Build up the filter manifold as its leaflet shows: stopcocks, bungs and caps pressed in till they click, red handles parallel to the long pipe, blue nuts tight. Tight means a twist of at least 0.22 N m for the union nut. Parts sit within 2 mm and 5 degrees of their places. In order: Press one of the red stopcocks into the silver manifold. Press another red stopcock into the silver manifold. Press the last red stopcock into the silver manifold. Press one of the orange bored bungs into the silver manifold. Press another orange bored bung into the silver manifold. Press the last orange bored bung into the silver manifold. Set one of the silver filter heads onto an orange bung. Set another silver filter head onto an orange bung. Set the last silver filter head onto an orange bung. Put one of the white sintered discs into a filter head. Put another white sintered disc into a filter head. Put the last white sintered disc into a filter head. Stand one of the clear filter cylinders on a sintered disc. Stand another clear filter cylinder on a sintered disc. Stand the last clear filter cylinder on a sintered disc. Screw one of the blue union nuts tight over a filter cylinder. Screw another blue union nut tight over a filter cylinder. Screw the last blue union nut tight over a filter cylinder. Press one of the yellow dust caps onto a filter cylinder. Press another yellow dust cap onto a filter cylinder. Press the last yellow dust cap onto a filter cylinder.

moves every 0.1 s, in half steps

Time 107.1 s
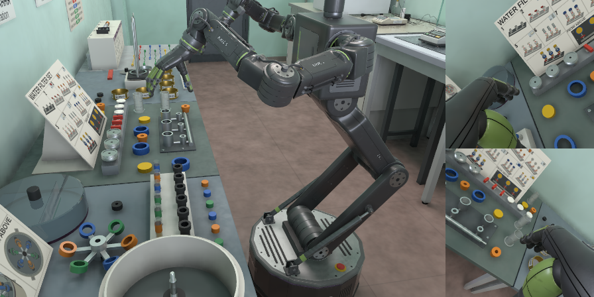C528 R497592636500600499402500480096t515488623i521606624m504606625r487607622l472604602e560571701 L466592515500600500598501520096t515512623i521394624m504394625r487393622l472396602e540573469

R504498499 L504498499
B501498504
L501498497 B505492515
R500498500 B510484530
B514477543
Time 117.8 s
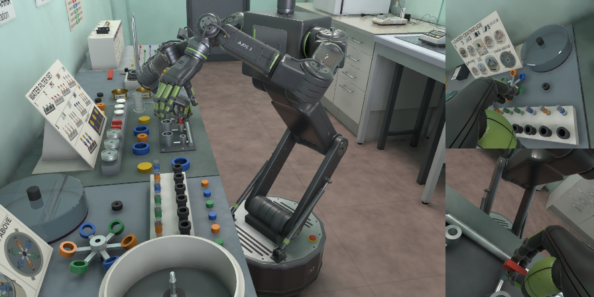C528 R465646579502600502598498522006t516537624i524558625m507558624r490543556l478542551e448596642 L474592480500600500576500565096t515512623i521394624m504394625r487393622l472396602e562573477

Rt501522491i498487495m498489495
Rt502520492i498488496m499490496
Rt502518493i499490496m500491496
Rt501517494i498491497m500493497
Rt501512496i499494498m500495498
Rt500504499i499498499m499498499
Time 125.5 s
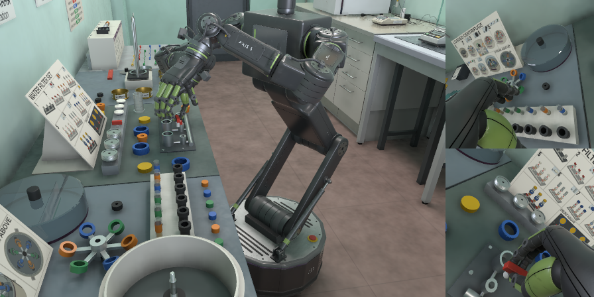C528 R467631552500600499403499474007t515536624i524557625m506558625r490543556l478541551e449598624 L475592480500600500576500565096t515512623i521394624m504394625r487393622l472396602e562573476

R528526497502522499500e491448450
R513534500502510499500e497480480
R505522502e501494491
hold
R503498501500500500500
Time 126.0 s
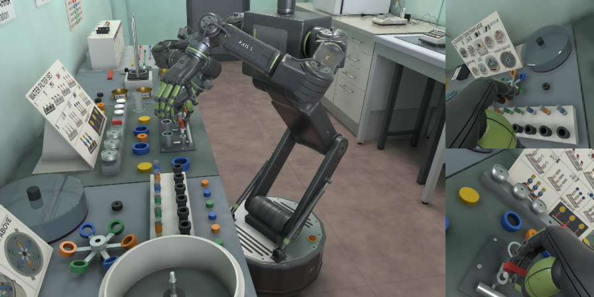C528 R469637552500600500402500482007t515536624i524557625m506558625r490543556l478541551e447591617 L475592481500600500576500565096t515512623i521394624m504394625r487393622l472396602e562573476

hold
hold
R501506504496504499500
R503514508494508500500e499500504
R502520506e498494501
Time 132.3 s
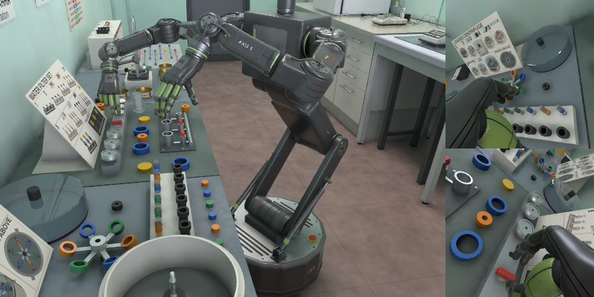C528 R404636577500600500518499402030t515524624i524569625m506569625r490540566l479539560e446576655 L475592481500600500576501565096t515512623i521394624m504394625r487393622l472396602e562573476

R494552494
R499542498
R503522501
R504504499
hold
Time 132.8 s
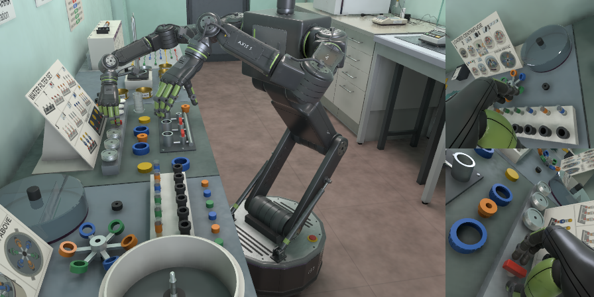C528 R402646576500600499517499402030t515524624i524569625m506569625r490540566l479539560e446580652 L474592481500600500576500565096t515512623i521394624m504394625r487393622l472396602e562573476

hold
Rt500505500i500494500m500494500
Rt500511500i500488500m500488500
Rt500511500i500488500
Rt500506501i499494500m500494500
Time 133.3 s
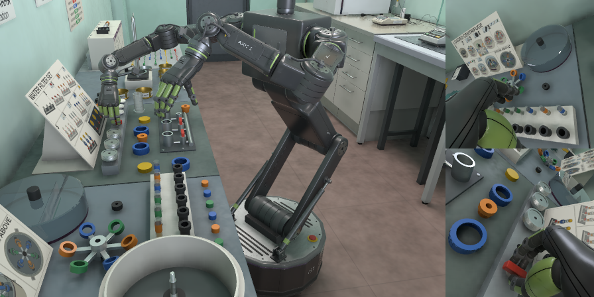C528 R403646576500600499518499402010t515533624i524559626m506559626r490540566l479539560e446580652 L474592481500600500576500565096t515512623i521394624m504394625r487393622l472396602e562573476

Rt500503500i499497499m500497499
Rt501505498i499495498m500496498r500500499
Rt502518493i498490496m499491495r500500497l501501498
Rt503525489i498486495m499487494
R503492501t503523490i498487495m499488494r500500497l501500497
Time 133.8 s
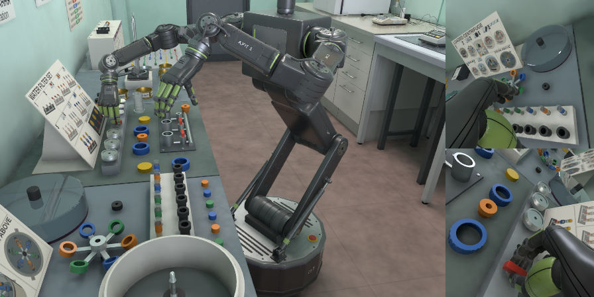C528 R403646576500600499518499402007t515536624i524557625m506557625r490540564l479540558e446580652 L474592481500600500576500565096t515512623i521394624m504394625r487393622l472396602e562573476

R503472501t503523490i497486495r500500497l501500497
R508450504500496500500t503522491r500500497e498476505
R531448517500476500500t503521491i497487495r500500497l500500498e501472516
R559458530500454500500t503520492i498488495m500489495r500500497l500500498
R579472540500440500500t502519493i498489496m500490496l500500498
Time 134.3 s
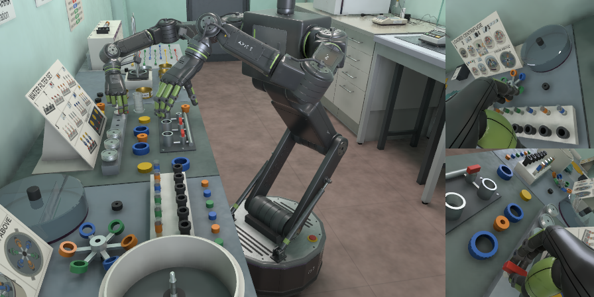C528 R409636580500600499535500406007t515535624i524557625m506557625r490540560l479539554e446575657 L474592481500600500576500565096t515512623i521394624m504394625r487393622l472396602e562573476

R589482543500432500500t502518493i498490496m499491496r500501497l500501498
R592488547502428499500t502517494i498491497m499491496l500501498
R592488547502428499500t502515495m499492496
R591488545501430497500i498491497r499501499l500501499
R592488547501430497500t502514495i498492497l500501499e505488515
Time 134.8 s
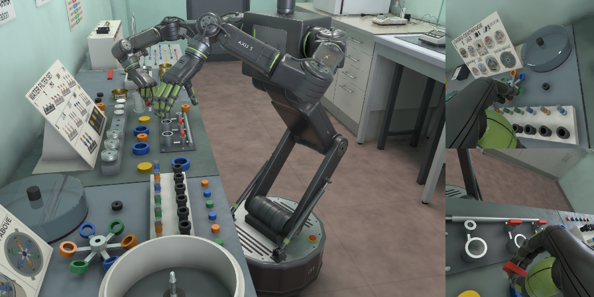C528 R433633592499600499585500447007t514535624i524557626m506557625r490541557l479541552e449574665 L474592481500600500576500565096t515512623i521394624m504394625r487393622l472396602e562573476

R592488547502428499500m500493497r500501499e505488513
R592488547502428499500i499492497r500501499
R590494545501430497500t502516495i499491497m500492497
R582504542501436497500t502517494m499492496r500501499
R554524528501460497500
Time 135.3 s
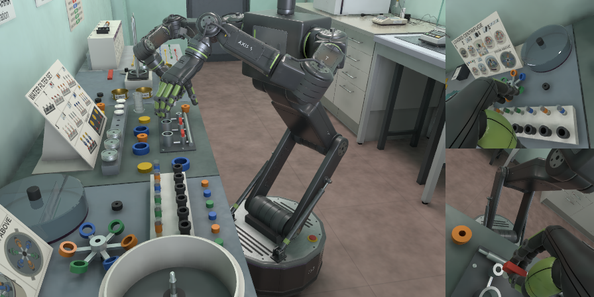C528 R458632606500600499599500513007t514535624i524557626m507557625r490543556l478541551e452573670 L474592481500600500576500565096t515512623i521394624m504394625r487393622l472396602e562573476

R525538512502482499500t502515495i498492497
R510526503
R504506499499498498500t502514495m500493497
hold
hold
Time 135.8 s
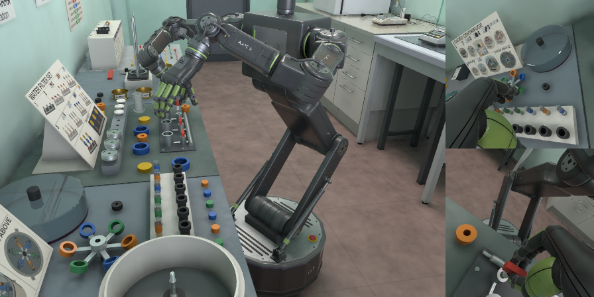C528 R459637607501600500598499518007t514535624i524557626m507557625r490543556l478541551e451575669 L474592481500600500576500565096t515512623i521394624m504394625r487393622l472396602e562573477

R506508498503502501500t502515495
R508520497
R506524498
R504520501
R503510501
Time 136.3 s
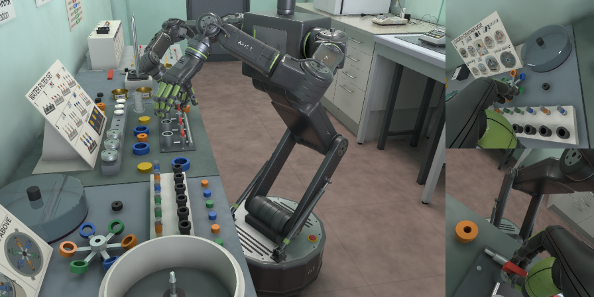C528 R460642606500600501599499517007t514535624i524557626m507557625r490543556l478541551e451576668 L474592481500600500576500565096t515512623i521394624m504394625r487393622l472396602e562573477

hold
R502498499
hold
R502500499
R502512499
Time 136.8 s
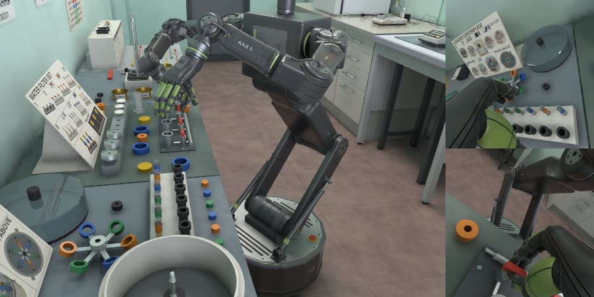C528 R460643606500600501599500517007t514535624i524557626m507557625r490543556l478541551e451577668 L474592481500600500576500565096t515512623i521394624m504394625r487393622l472396602e562573477

R503524501
R503530501
R502528499501500502500
R503522501t502516495i498492497m499492497
R501520502t503517494i498491496m499491496
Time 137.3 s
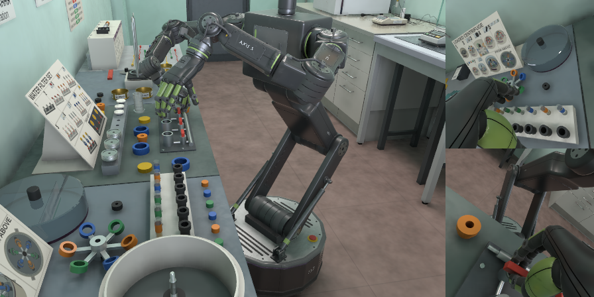C528 R460647606499600501599500517007t514535624i523556625m507557625r490543556l478541551e451578667 L475592481500600500576501565096t515512623i521394624m504394625r487393622l472396602e562573477

Rt503520493i498490496m499490496
Rt503521492m499490495
R501518502t503523491i498488496m499489495
R501506502
R501494502
R501490502t503522491
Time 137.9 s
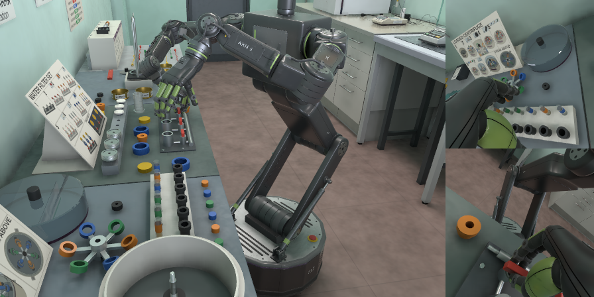C528 R460646606500600501598500517007t514535624i524556626m507557625r490543556l478541551e451578667 L474592480500600500576500565096t515512623i521394624m504394625r487393622l472396602e562573477

R503488501t503520493i497489496m499490495
R503488501t503517494i498490496m499491495
Rt502515495i498491496m499492496
Rt502512496i499493497m499493497
Rt502511496m499494497
Rt501508498i499495499m500496498
Rt500503499i499498499m500498499
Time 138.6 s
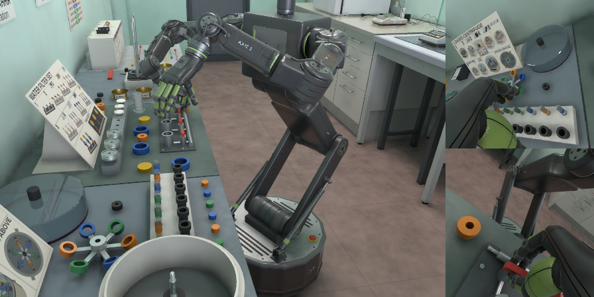C528 R460646606500600501599500517008t514534624i524557626m506558626r490543556l478541551e451578668 L474592481500600500576500565096t515512623i521394624m504394625r487393622l472396602e562573476

Rt500499500i500501500m500501500
Rt500497500i500503500m500503500
Rt500495500i500505500m500505500
Rt501490500i500512499m500511499r500498504l500500503
R502498499t501493500i500510499r500499504l500499503
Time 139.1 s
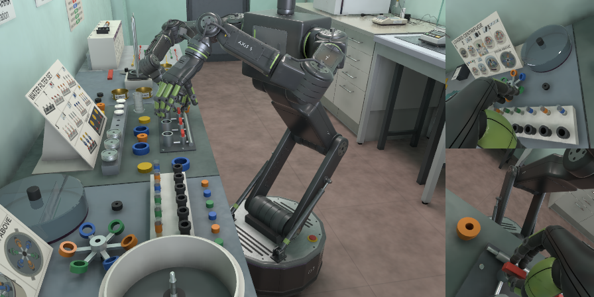C528 R460645606500600501599500517016t514530624i524561626m507562626r490543556l478541551e451578668 L474592481500600500576500565096t515512623i521394624m504394625r487393622l472396602e562573477

Ri500506500m500506500r500498507l501498506
hold
Rr500500504l500500503
Rr500500502l500500502
Rr500500502l500500502
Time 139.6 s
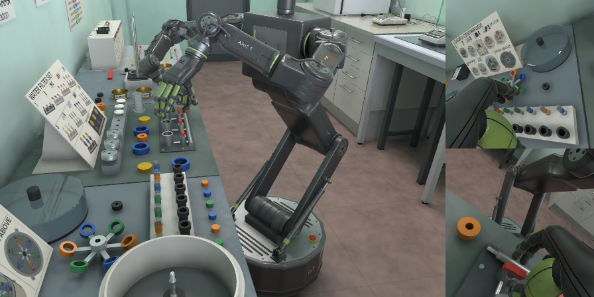C528 R460645606500600501599500517030t515524624i524569625m506570625r490541564l478540558e451578668 L474592481500600500576500565096t515512623i521394624m504394625r487393622l472396602e562573477

R503494501
R505472502500502500500r500500502e501486502
R510452509500506500500
R526456538500518500500
R543474563497532499500
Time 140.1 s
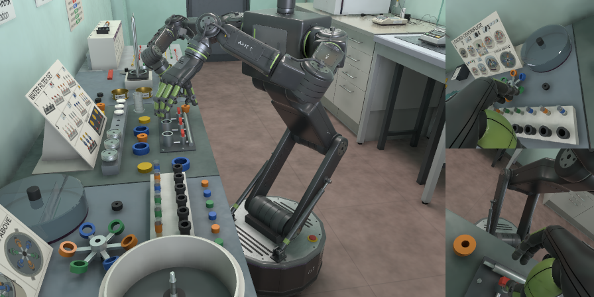C528 R464637612500600501600500507030t515524624i524569625m506570625r490541566l479539559e454574674 L474592480500600500576500565096t515512623i521394624m504394625r487393622l472396602e562573476

R543484563497532499500
R531492548498524501500
R517496524500514500500
hold
hold
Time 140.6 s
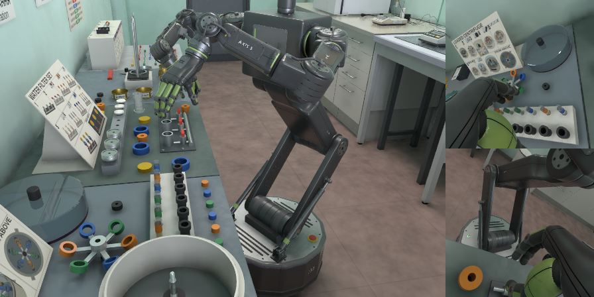C528 R469636621500600500600500491030t515524624i524569625m506570625r490541566l479539559e464569688 L474592481500600500576500565096t515512623i521394624m504394625r487393622l472396602e562573477

hold
R504498501 B501500499
B505501490
B513502473
B522502455
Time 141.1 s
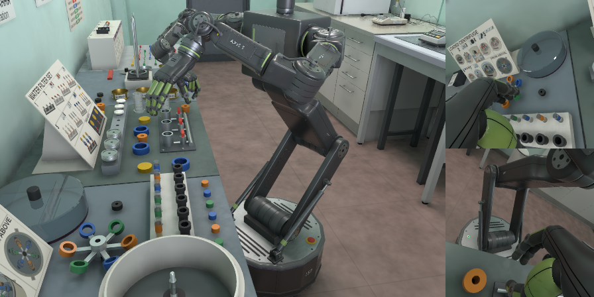C528 R469635624500600500599500486030t515524624i524569625m506570625r490541566l479539559e466569689 L466591484499600499579501561096t515512623i521394624m504394625r487393622l472396602e556573475

B528502444
B529502442
B527502446
B521502457
B512502474
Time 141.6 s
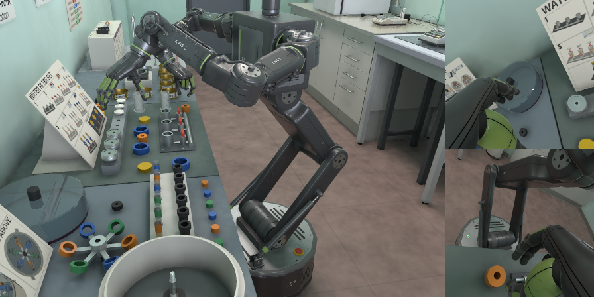C528 R464636631501600500595499468030t515524624i524569625m506570625r490541566l479539559e476569698 L435592494500600500589500546096t515512623i521394624m504394625r487393622l472396602e520573469

hold
hold
hold
hold
hold
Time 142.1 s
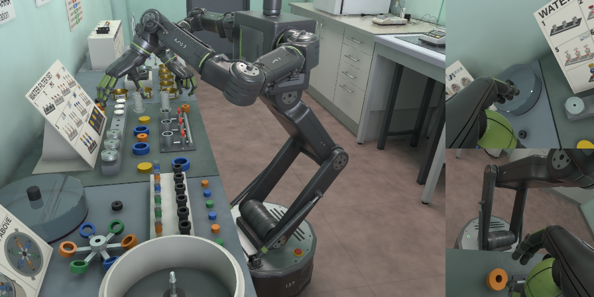C528 R465636632500600500594500467030t515524624i524569625m506570625r490541566l479539559e477569698 L434592496500600500590501544096t515512623i521394624m504394625r487393622l472396602e518573469

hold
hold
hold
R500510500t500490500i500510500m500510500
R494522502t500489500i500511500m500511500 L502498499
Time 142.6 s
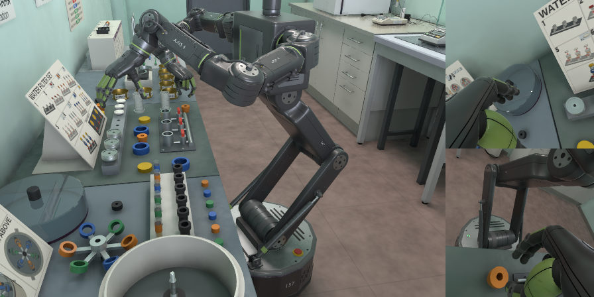C528 R464637632500600500594500467039t515520624i524574626m507575626r490541566l479539559e476570698 L434592496500600500590501544096t515512623i521394624m504394625r487393622l472396602e518573469

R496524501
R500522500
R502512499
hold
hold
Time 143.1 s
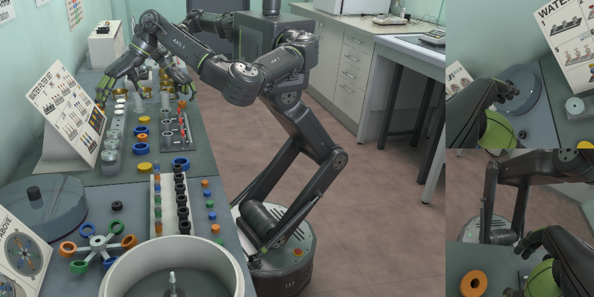C528 R463642632500600500594500467052t515513624i524580625m507581625r490541566l479539559e475571697 L434592496500600500590500544096t515512623i521394624m504394625r487393622l472396602e518573469

hold
hold
R496494514
R489488529
R483486542
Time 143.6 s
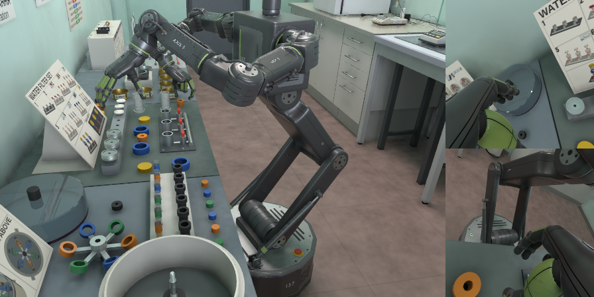C528 R461640637500600500594500467052t515513624i524580625m507581625r490541566l479539559e477570698 L434592495500600500590500544096t515512623i521394624m504394625r487393622l472396602e518573469

R482488546
R489498536
R496508520
R498508507
hold
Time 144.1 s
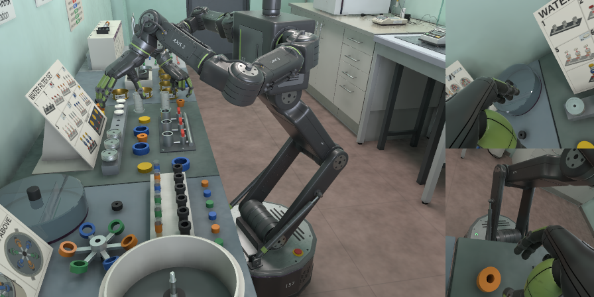C528 R458641644500600500594500467052t515513624i524580625m507581625r490541566l479539559e480568700 L434592496500600500590500544096t515512623i521394624m504394625r487393622l472396602e518573469

R502498499
hold
hold
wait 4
R496492514
R489488529
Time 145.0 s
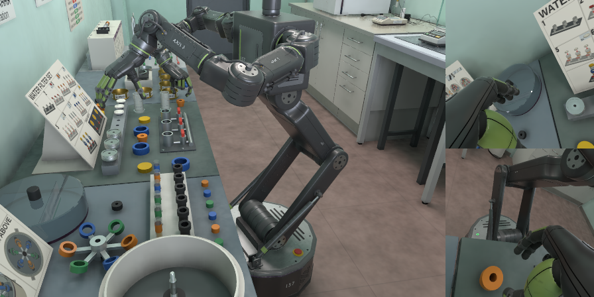C528 R458640645500600500594500467052t515513624i524580625m507581625r490541566l479539559e481568701 L434592495500600500590500544096t515512623i521394624m504394625r487393622l472396602e518573469

R491496529
R494506519
hold
R501500502
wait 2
R504498499
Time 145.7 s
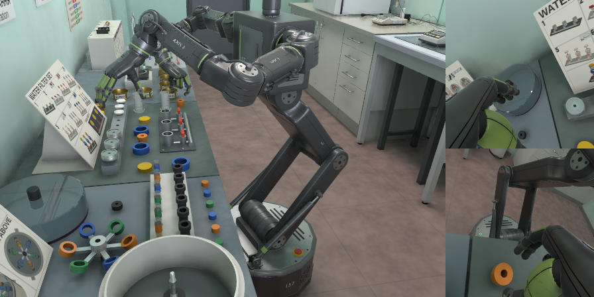C528 R456641650500600500594500467052t515513624i524580625m507581625r490541566l479539559e482568701 L434592496500600500590500544096t515512623i521394624m504394625r487393622l472396602e518573469

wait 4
R501498497
Re499504498
hold
R504498499e500502500
Re500500500
Re499500498
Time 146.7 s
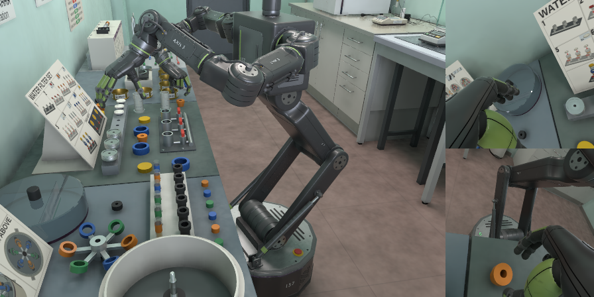C528 R456641649500600500594500467052t515513624i524580625m507581625r490541566l479539559e482568701 L434592496500600500590500544096t515512623i521394624m504394625r487393622l472396602e518573469

Re497500499
Re497500499
Re497500499
R503498497498500501500e497500499
Re497502499
Re497502499
Re497504499
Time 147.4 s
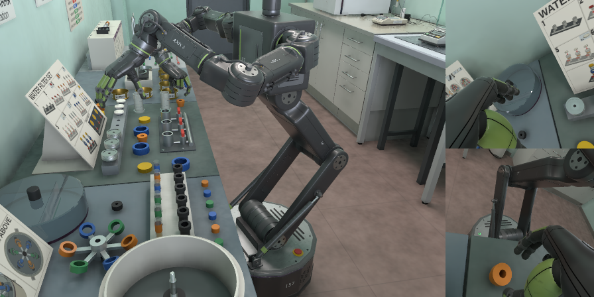C528 R456641649500600499594499467052t515513624i524580625m507581625r490541566l479539559e482568701 L434592496500600500590500544096t515512623i521394624m504394625r487393622l472396602e518573469

Re497504499
Re497504499
Re497504499
hold
hold
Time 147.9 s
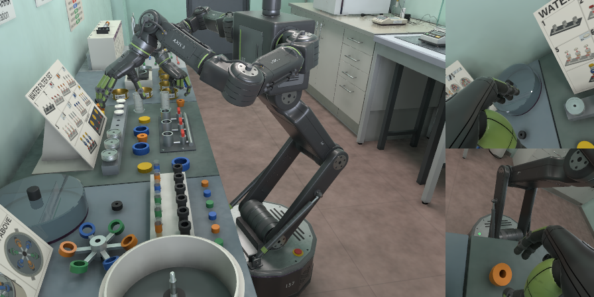C528 R456641649500600499594500467052t515513624i524580625m507581625r490541566l479539559e482568701 L434592496500600500590500544096t515512623i521394624m504394625r487393622l472396602e518573469

R502502499
R501520504499500498500
R502538506498500494500
R501544504
R500538500
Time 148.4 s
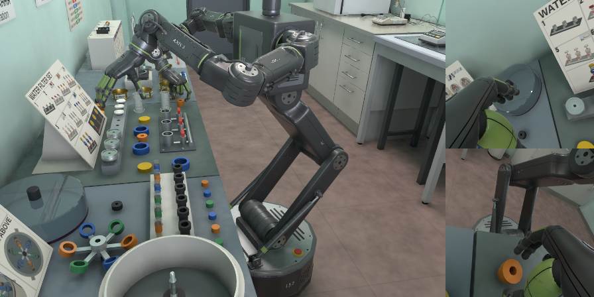C528 R456650650503600498594497467052t515513624i524580625m507581625r490541566l479539559e480569700 L434592496500600500590500544096t515512623i521394624m504394625r487393622l472396602e518573469

R502522499
hold
hold
hold
Rt500506500i500495500m500495500
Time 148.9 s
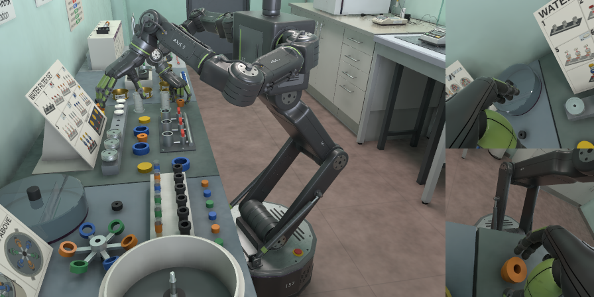C528 R456652650503600498594497467052t515513624i524580625m507581625r490541566l479539559e479570699 L434592496500600500590500544096t515512623i521394624m504394625r487393622l472396602e518573469

hold
Rt500506500i500495500m500495500
Rt500504500i500494500m500495500
Rt500503500i500495500m500495500
Rt500503500i500494500m500495500
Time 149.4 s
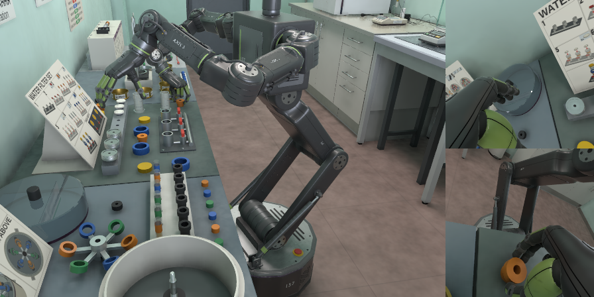C528 R456652650503600498594497467036t515521624i524571626m506572625r490541566l479539559e479570699 L434592496500600500590500544096t515512623i521394624m504394625r487393622l472396602e518573469

Rt500503500i500494500m500495500
Rt500504500i500497500m500495500
Rt500499500i499500500m500494500
Rt501509498i499494498m500496498r500500499
Rt503529491i498484495m499488494r500500497l500500498
Rt504538486i498481494m499484493
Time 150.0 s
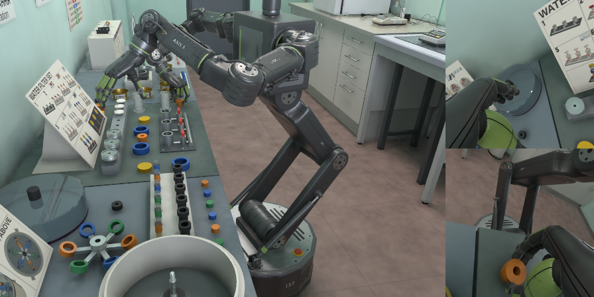C528 R456652650503600498594497467032t515521624i524568625m506567625r490541566l479539559e479570699 L434592496500600500590500544096t515512623i521394624m504394625r487393622l472396602e518573469

R504494499r500500497l501500497
R504472499i497481494m500484494r500500497
R501446497l501501498
R502420495t504534487m499483493r500500497l500501498
R501406489500506500500
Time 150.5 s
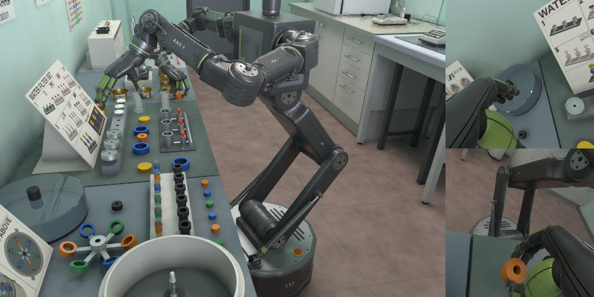C528 R456641649503600498594497467029t515524624i525567625m506567625r490541561l479540555e482568701 L434592496500600500590500544096t515512623i521394624m504394625r487393622l472396602e518573469

R495418461502526499500t504537486i496479493m499482492r500500497l500500498
R489444430502544499500t505541482i496477492m500480491l500501498
R483476408500556500500t506545478i496474490m500478489r500501497
R480500399500564500500t506547477i496473490m500477489l500501498
R481510396501566502500
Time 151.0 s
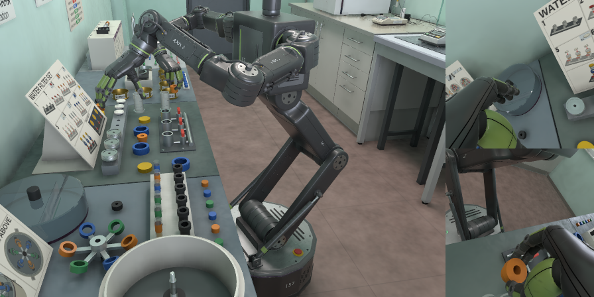C528 R452629631502600499572498431028t515524624i524567625m506567625r491541557l479541552e479568700 L434592495500600500590500544096t515512623i521394624m504394625r487393622l472396602e518573469

R481512395501568502500r499501499
R482512398501566502500
R482514405499562504500
R488518428499546504500
R494520458499526503500
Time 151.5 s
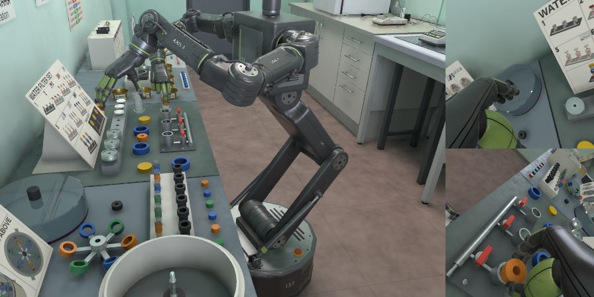C528 R447634605500600500524500403029t515523624i523567626m508567625r490542556l478542551e471571694 L434592495500600500590500544096t515512623i521394624m504394625r487393622l472396602e518573469

R500514481499512503500e489498493
Rt506546478i497476490m497479490r500501499
Rt505539484i498479493m497483493l500500499
R502498499498500501500t504536486i498481493m498484493
hold
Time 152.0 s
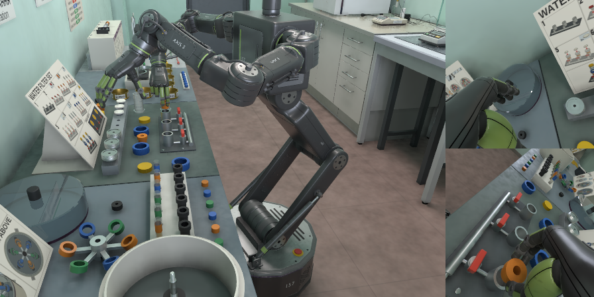C528 R446636603500600500519500402029t515523624i524567626m506567625r490543556l478542551e470571693 L434592496500600500590500544096t515512623i521394624m504394625r487393622l472396602e518573469

hold
R501506502501500496500
R499516504499500492500
R499522504499500492500
R501524502
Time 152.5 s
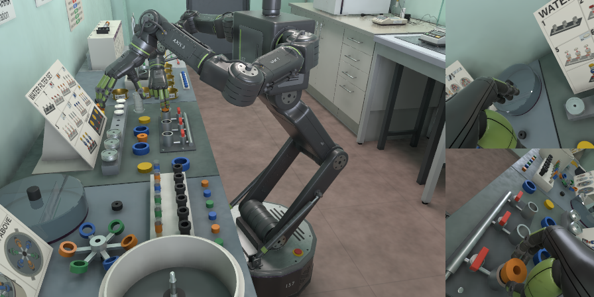C528 R446638604504600499519498402029t515523624i525567625m507567625r490543555l478542550e469572693 L434592496500600500590500544096t515512623i521394624m504394625r487393622l472396602e518573469

R502514499
hold
hold
R502508499
R502520499
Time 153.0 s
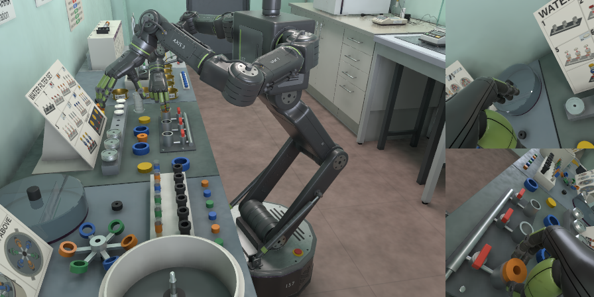C528 R446642604505600499518498402029t515523624i525567625m507567625r490543555l478542550e468572692 L434592496500600500590500544096t515512623i521394624m504394625r487393622l472396602e518573469

R502524499
R503526501t505538485i497480493
R503526501t505542482i496478492m499481492
Rt506547478i496476491m499480492
Rt506549476m498479491
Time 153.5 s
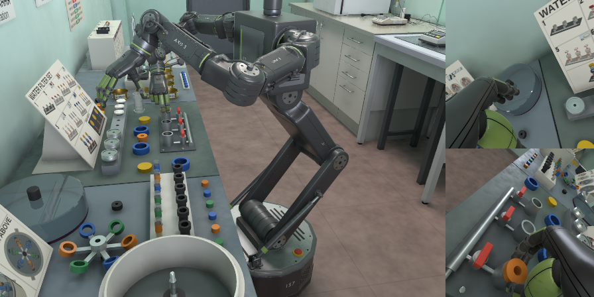C528 R446644603504600498518497402028t515522624i524566625m507565623r490543555l478542550e468573691 L435592495499600500590501544096t515512623i521394624m504394625r487393622l472396602e518573469

Rm498479492
R501520504
R501508504
R501494502
R501490502
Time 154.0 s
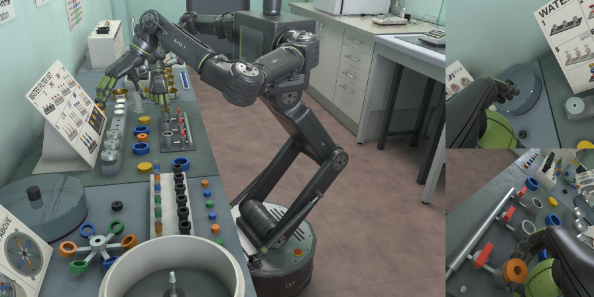C528 R446643604505600499519498402028t514524624i525566625m505566624r490543555l478542550e468573692 L434592495500600500590500544096t515512623i521394624m504394625r487393622l472396602e518573469

R502488499t507547477i495475490m500478490
hold
hold
R502496499
hold
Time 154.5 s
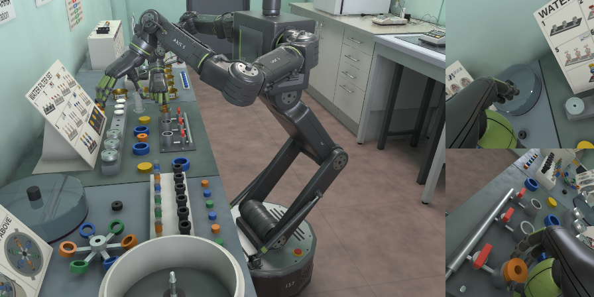C528 R446642604505600499519498402026t514524624i526566625m501565624r490543555l478542550e468573692 L434592496500600500590500544096t515512623i521394624m504394625r487393622l472396602e518573469

R502498499t504536486i495480493m504482491
R502502499t501513497i498493498m502494498
R502504499t500499500i500501500m499501500
Rt500497500i501503500m498503500
Rt500496500i501505500m498505500
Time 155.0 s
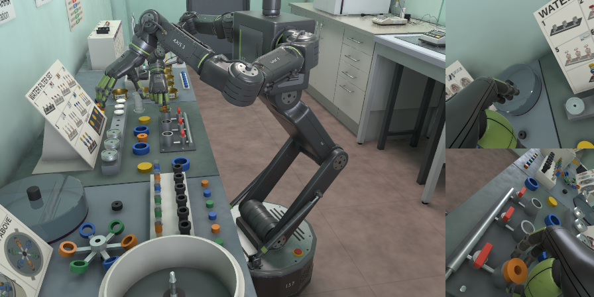C528 R446643604505600499518498402031t514521624i526569626m501567625r490543555l478542550e468573692 L434592496500600500590500544096t515512623i521394624m504394625r487393622l472396602e518573469

R503488501499500503500t500492500i499510500m501512501r500499504l500499503
R503476501498500505500t501494500i498508500m503509501
R503474501498500507500t501498500i498504500m504505500r500498507l501498506
R503476501498500505500m504500500r500499503l501499503
R502484499r500500502l501498503
